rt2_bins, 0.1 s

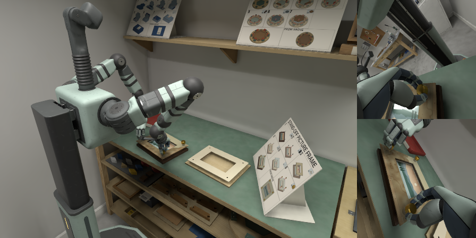R 350 -130 930, 0 0 -100, 91 41 0, 19, tips 13 22 104, 20 54 106, 5 54 105, -8 34 53. L 368 86 931, 0 1 -100, 80 60 1, 19, tips 13 -23 104, 20 -55 105, 5 -55 104, -9 -34 52. Base. Camera -343 -886 1617, 66 61 -43, 68 -74 -1

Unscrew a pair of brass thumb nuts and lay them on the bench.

0 128 128 128 128 128 128 242 128 128 128 128 128 128 128 128 128 128 128 127 128 128 128 128 128 128 242 128 127 128 127 129 128 128 129 128 128 128 127 128 128 128
